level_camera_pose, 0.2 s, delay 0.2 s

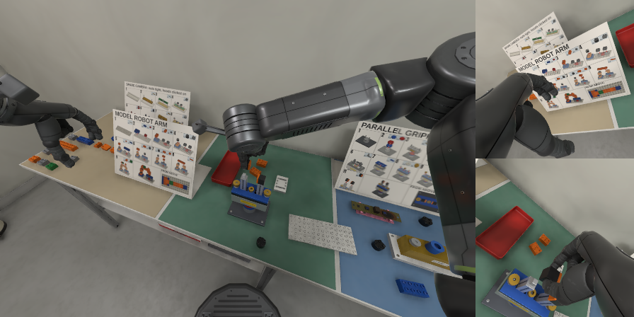R 27 373 357, 0 100 0, 28 -1 96, 7, tips 16 31 124, 16 60 125, 7 45 63, -10 43 56, -22 42 51. L -357 258 293, 0 100 0, 0 0 -100, 76, tips 15 -1 124, 24 -92 125, 6 -92 125, -10 -40 66, -22 -39 59. Base. Head 0 45. Camera 1472, 0 71 71, 100 0 0
R507593339500600500528499596007t500500500i500500500m500500500r500500500l500500500 L411564323500600500500500400076t500500500i500500500m500500500r500500500l500500500 B500500500 E500500

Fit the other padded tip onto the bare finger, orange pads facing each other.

R505597339501600500534500594000t502517495i503485494m500499500 Lt500501500i500499500r500500499
